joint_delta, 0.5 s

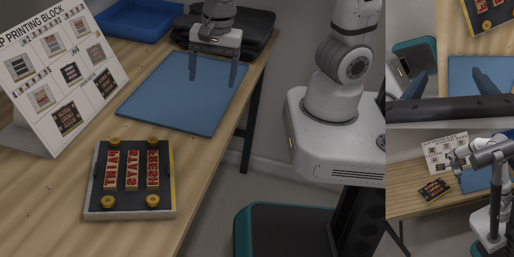R joints -24 1 125 0 54 123, 397 148 194, 1 0 -100, 99 -16 1, 83. Torso joints 434. Camera 397 988 655, 4 -81 -59, -100 -8 5

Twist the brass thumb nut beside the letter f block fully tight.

R502455549504502496527
